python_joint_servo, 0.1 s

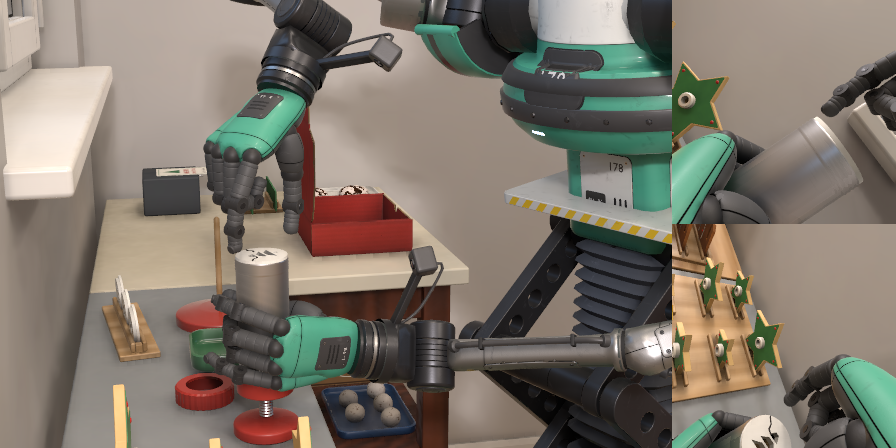R joints 111 41 -106 119 61 -60 67, 484 -34 212, 1 0 -100, 93 36 1, 48, tips 15 4 124, 15 90 126, 6 43 74, -10 40 66, -22 39 60. L joints 25 19 -63 88 85 44 31, 513 -70 128, 54 -82 19, -82 -56 -10, 5, tips 22 -26 126, 25 -56 122, 6 -37 103, -10 -35 100, -28 -75 110. Torso joints 240. Camera 967 813 453, -54 -81 -24, -83 56 -1
right.servo_j([1.945, 0.713, -1.857, 2.070, 1.062, -1.048, 1.175])
right.gripper.move(0.048)
right.move_thumb(0.015, 0.004, 0.124)
right.move_index(0.015, 0.090, 0.126)
right.move_middle(0.006, 0.043, 0.074)
right.move_ring(-0.010, 0.040, 0.066)
right.move_little(-0.022, 0.039, 0.060)
left.servo_j([0.429, 0.336, -1.100, 1.540, 1.484, 0.769, 0.534])
left.gripper.move(0.005)
left.move_thumb(0.022, -0.026, 0.126)
left.move_index(0.025, -0.056, 0.122)
left.move_middle(0.006, -0.037, 0.103)
left.move_ring(-0.010, -0.035, 0.100)
left.move_little(-0.028, -0.075, 0.110)
torso.move(0.240)

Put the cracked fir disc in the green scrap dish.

right.servo_j([1.790, 0.739, -1.691, 2.075, 1.014, -1.146, 1.116])
right.move_index(0.015, 0.091, 0.126)
right.move_ring(-0.010, 0.040, 0.067)
right.move_little(-0.021, 0.039, 0.060)
left.servo_j([0.426, 0.339, -1.094, 1.555, 1.496, 0.762, 0.515])
left.gripper.move(0.000)
left.move_thumb(0.022, -0.042, 0.123)
left.move_index(0.022, -0.047, 0.119)
left.move_middle(0.007, -0.031, 0.094)
left.move_ring(-0.009, -0.029, 0.092)
torso.move(0.238)
